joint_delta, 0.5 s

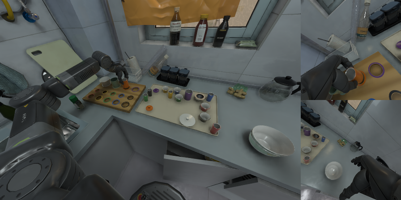R joints 114 63 -67 121 83 -98 56, 444 -255 1054, 0 0 -100, 100 0 0, 96, tips 15 -12 123, 21 106 124, 4 106 125, -13 107 122, -28 104 102. L joints 87 78 -71 84 74 -62 23, 547 543 885, 0 -1 -100, -97 -26 0, 37, tips 15 -21 124, 23 -73 126, 7 -73 125, -10 -42 56, -22 -42 51. Torso joints 186. Base. Head 32 37. Camera 146 47 1272, 58 42 -70, 52 -85 -8

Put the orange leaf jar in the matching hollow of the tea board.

L481502494502496524507486t501486497i499506499m500508498r500500500l501501501 B500500500
